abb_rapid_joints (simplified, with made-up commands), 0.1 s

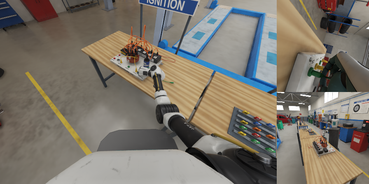R joints 38 -6 59 50 -50 -133, 703 -48 67, 88 7 -47, -8 100 1, 0, tips 16 37 105, 19 53 107, 7 45 63, -10 43 56, -22 42 51. Torso joints 375. Base. Head -1 55. Camera 72 -3 664, 55 -1 -83, -2 -100 0
MoveAbsJ [37.7,-5.8,59.3,50.3,-49.5,-132.9], v10, fine, tool0;
g_MoveTo 0.0;
Set_thumb [16.4,37.3,105.1];
Set_index [19.0,53.0,107.3];
Set_middle [6.6,45.0,62.8];
Set_ring [-10.5,42.7,55.9];
Set_little [-21.9,41.8,50.8];
Set_torso [374.6];
Set_base [0.0,0.0,0.0];
Set_head [-1.2,55.1];

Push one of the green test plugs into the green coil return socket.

MoveAbsJ [37.8,-5.3,57.0,51.8,-48.7,-135.0], v150, fine, tool0;
Set_thumb [19.8,53.8,95.6];
Set_index [23.1,35.7,96.2];
Set_middle [6.6,45.1,62.8];
Set_ring [-10.6,42.4,55.9];
Set_little [-21.5,41.8,50.7];
Set_base [0.0,-0.1,0.0];
